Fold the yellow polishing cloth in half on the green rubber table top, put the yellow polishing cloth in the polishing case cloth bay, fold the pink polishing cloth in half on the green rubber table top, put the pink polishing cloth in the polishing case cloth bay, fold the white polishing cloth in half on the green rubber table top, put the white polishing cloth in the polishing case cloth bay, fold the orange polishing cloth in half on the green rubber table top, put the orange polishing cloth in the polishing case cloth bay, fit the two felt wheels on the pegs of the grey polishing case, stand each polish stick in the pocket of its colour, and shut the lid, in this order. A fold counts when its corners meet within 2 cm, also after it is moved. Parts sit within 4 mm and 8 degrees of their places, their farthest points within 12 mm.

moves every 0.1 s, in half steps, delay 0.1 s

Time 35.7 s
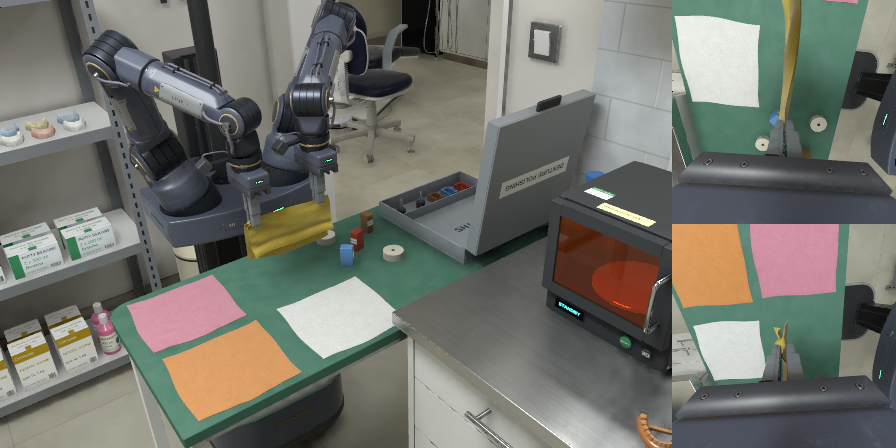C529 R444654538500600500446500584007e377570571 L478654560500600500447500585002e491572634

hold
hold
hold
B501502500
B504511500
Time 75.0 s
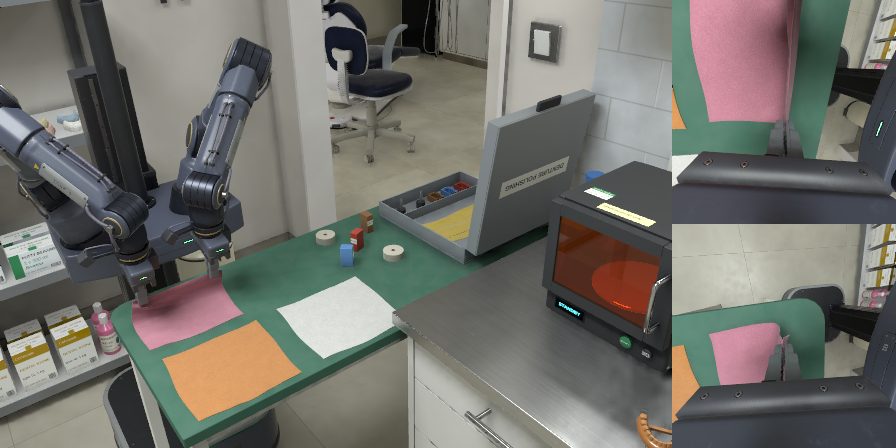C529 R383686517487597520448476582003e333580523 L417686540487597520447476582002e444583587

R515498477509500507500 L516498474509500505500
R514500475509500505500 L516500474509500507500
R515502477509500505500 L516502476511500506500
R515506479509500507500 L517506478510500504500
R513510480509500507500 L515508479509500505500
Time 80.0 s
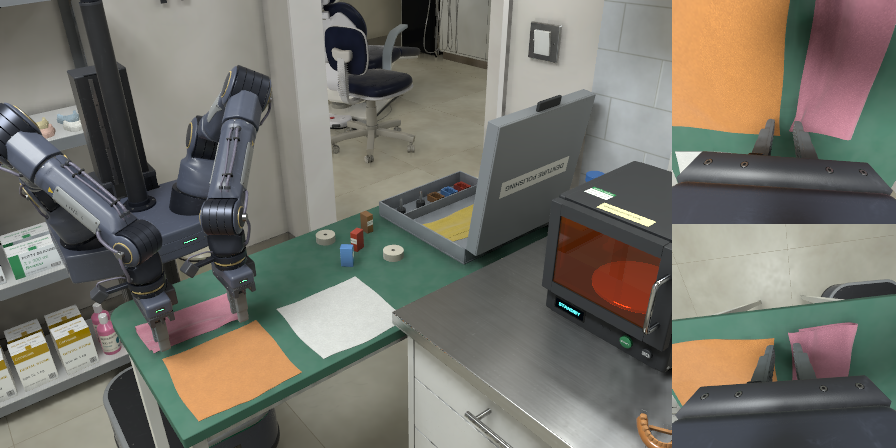C529 R399692491500600500446499584026e341589518 L435692510500600500446500584027e443593576

hold
hold
L501498502
R497498503500500500487 L498498505500500500487
R492498512 L493498514
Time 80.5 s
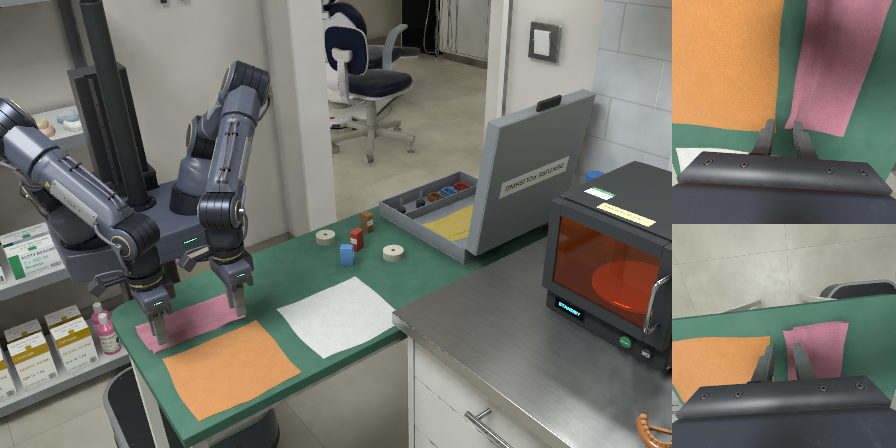C529 R398691492500600501446499584026e340587519 L434690511500600500446500584027e443591578

R485500521 L485500523
R480500532 L477500533
R478500537 L473500541
R474502538497502499500 L472500543
R474504538 L474502543
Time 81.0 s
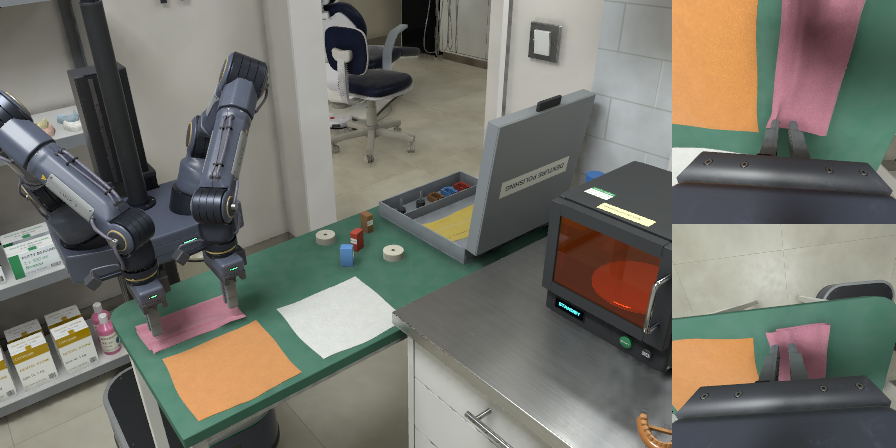C529 R393691500500600500446500584013e336582522 L428691520500600500446500584014e441586582

R477512535500500500500 L474510538
R481520529 L477520533
R490526517 L485526521
R497526508 L495526509
R499516503 L499518503
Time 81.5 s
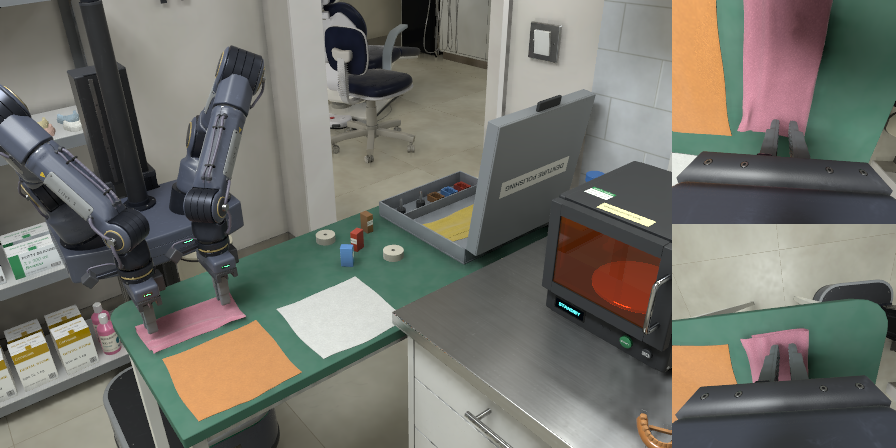C529 R389697505500600500446500584013e337582523 L423696527500600500446500584014e440585582

L501506502
hold
hold
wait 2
R501500502 L498500501
R501502502
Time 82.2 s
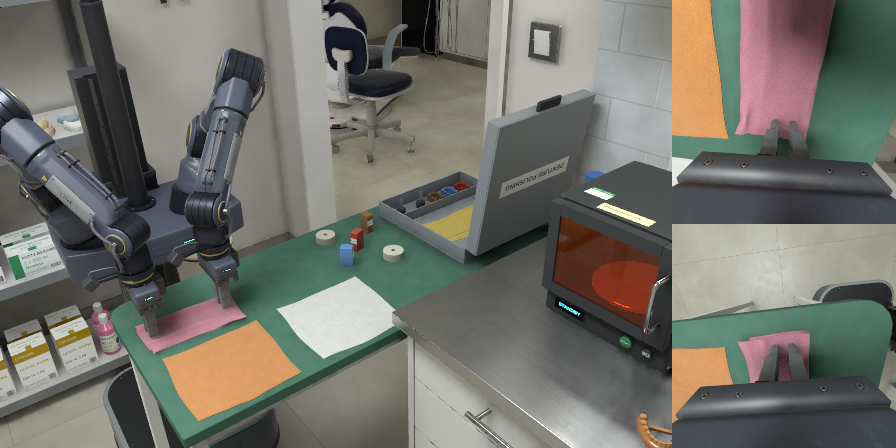C529 R389697505500600500446500584013e337582522 L423697527500600500446500584014e440585582

L499502503
R498500501
R499500503
R497502503 L498500505
R496502506 L497500508
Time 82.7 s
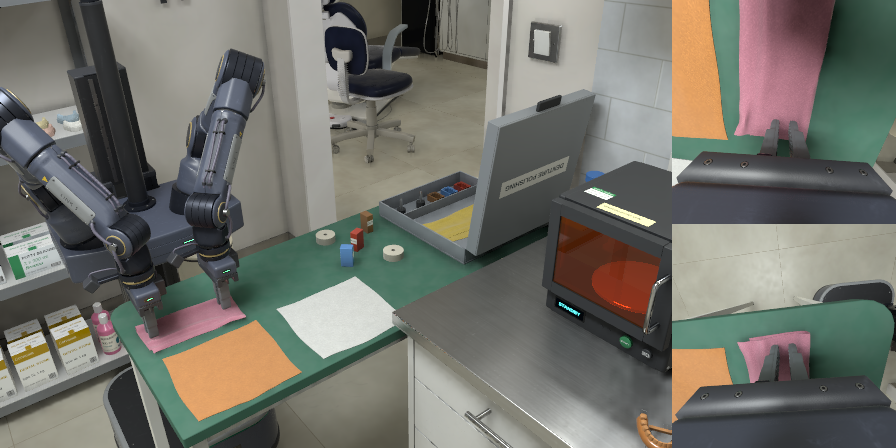C529 R389698505500600500446500584013e337582522 L423698527500600500446500584014e440585582

R497500508 L495500509
R497500508 L495502509
R497500508 L495502509
R496500506 L495500509
R497502508 L495500509
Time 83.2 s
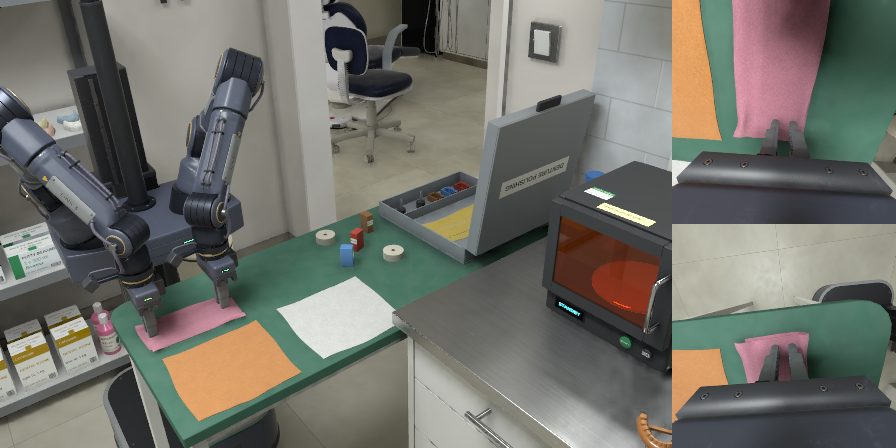C529 R388698507500600500446500584013e337582522 L422698529500600500446500584014e439585582

R497500508 L495500509
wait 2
L499500503
R499500503
hold
R499494503 L499494503
R499486503 L499486503
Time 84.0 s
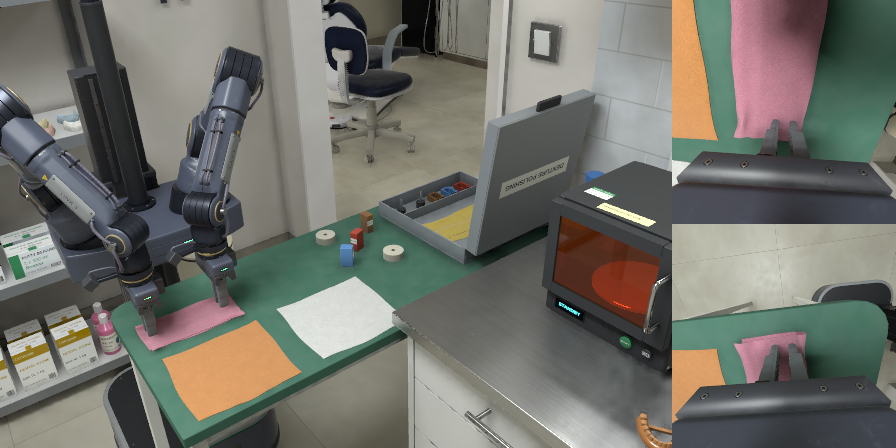C529 R388698507500600500446500584013e337581523 L422698530500600500446500584014e439584582

R499480503 L499480503
R498476505500500500511 L499476503500500500511
R495480509 L495480509
R491484514 L493484514
R488492520 L490490519
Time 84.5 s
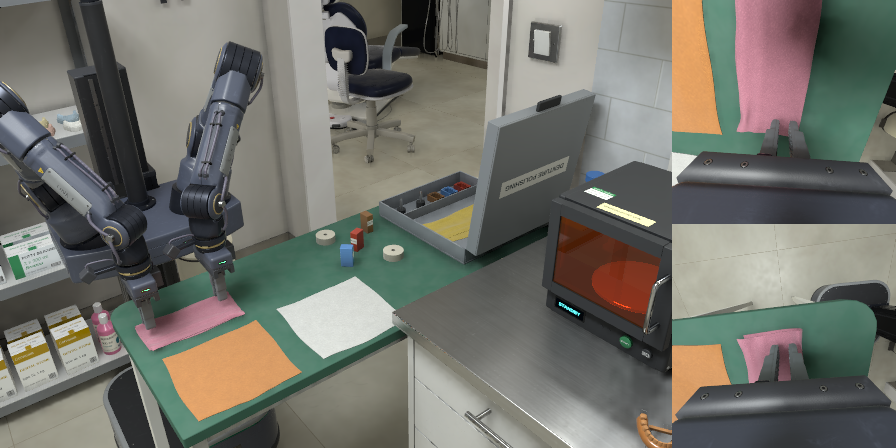C529 R387694508500600500446500584020e334579525 L421694530500600500446500584014e439582585

R487494522 L488494520
R488496520 L488498520
R489498515 L491498516
R493500509
hold
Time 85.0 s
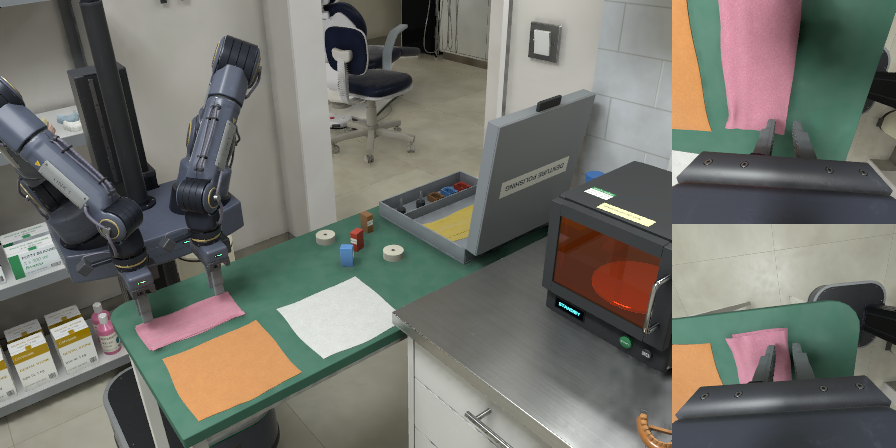C529 R384693513500600500446500584024e332576527 L418693535500600500446500584025e438579587

hold
R501508502 L500510500498500501500
R501516502 L502518499
R501520502 L502522499
R500520504 L502520499
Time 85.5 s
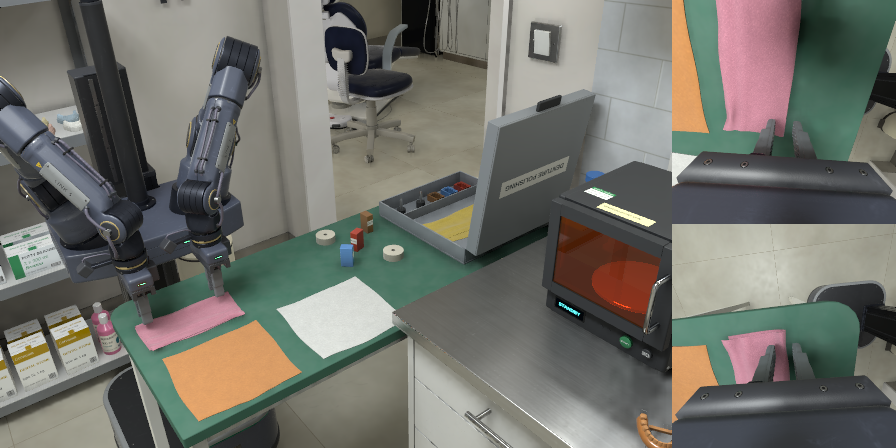C529 R384695513500600500446500584024e334578526 L419695535500600500446500584025e438581585

R500512504 L502512499
hold
hold
hold
L499500503
R498500501 L499502503
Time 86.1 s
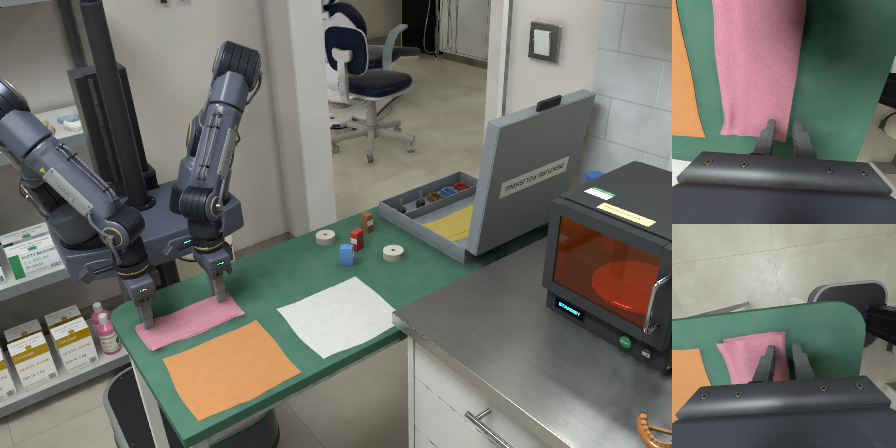C529 R384697513500600500446500584024e335578526 L419698534500600500446500584025e438582584

R498502501 L499504503
R501504502 L501504502
R501504502 L501504502
R499504503
R500504500500500500496 L501504502500500500496
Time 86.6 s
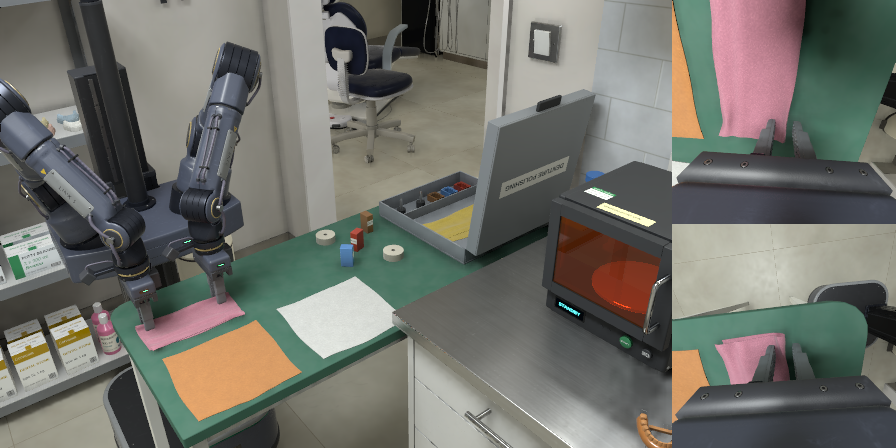C529 R384698513500600500446500584024e336579525 L419698534500600499446500584025e438582584

R500504500 L500504500
R502504499502500499492 L502504499501500502492
R501504497 L502504499
R501504497501500502494 L502504499500500500496
L502504499
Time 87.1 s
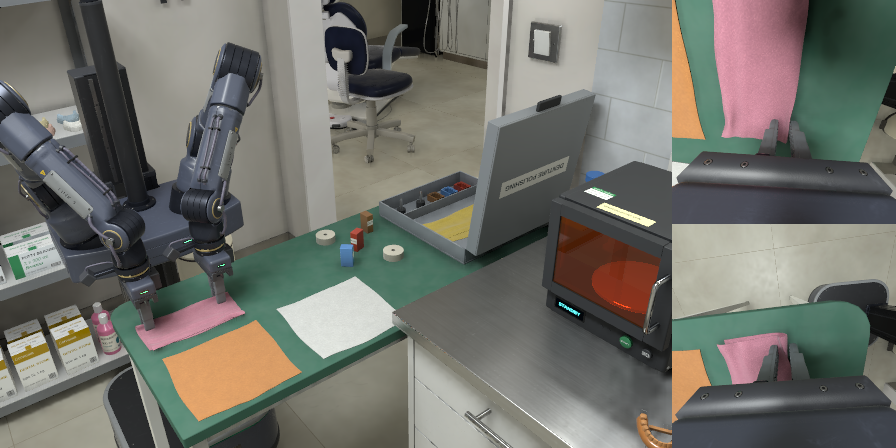C529 R385698513501600500446500584013e336579525 L419698533499600499446500584013e439582584

R500502500500500500497 L502502499500500500497
R501502497
R501504497502500499497 L502504499501498502497
R501504497 L503504497
R503502497 L505502496500500500500
